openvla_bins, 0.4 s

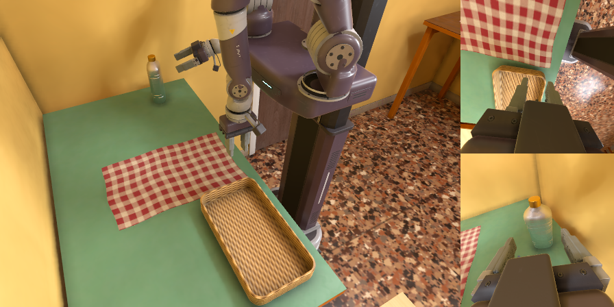R -215 -379 1279, -92 38 12, -19 -69 70, 94. L 21 -15 920, -1 71 70, 90 -31 32, 38. Base. Camera 799, 0 -71 -70

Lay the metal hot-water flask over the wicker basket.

128 150 150 128 128 128 255 128 150 150 128 128 128 103 128 128 128
